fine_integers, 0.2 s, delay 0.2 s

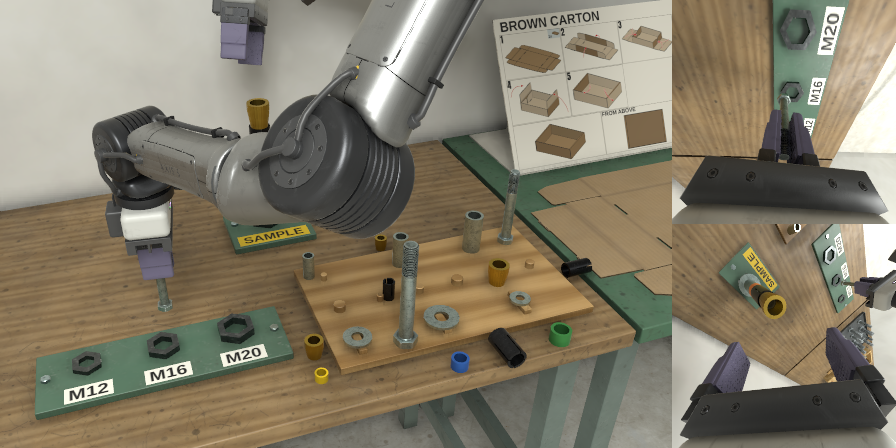R 480 -1 301, -8 41 -91, -25 87 41, 94. L 431 336 138, 0 0 -100, -55 83 0, 11. Base. Camera -68 915 672, 33 -77 -55, -92 -39 -1
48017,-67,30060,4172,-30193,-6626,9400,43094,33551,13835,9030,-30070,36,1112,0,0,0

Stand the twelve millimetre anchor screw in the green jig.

48049,-72,30077,4174,-30188,-6627,9400,49225,40650,12947,10805,-29508,-65,670,-3,-2,0
